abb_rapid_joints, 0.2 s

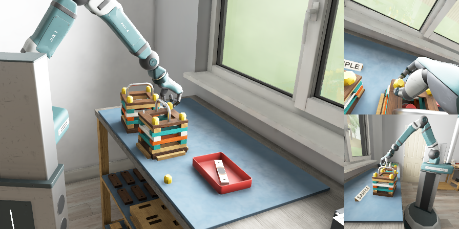R joints 58 26 115 5 28, 371 -450 176, 25 15 -96, 16 -98 -11, 12, tips 12 27 124, 17 64 125, 7 43 70. Torso joints 663. Base. Camera -1036 -506 714, 92 3 -38, 4 -100 3
MoveAbsJ [58.5,25.9,114.9,5.4,28.4], vmax, fine, tool0;
g_MoveTo 12.0;
Set_thumb [11.8,26.8,123.9];
Set_index [16.7,64.2,124.9];
Set_middle [6.6,43.3,70.4];
Set_torso [662.6];
Set_base [0.0,0.0,0.0];

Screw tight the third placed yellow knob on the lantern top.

MoveAbsJ [57.8,26.9,111.4,10.2,14.9], vmax, fine, tool0;
g_MoveTo 14.8;
Set_thumb [14.7,24.9,123.6];
Set_index [16.5,66.1,124.5];
Set_middle [6.6,43.4,71.0];
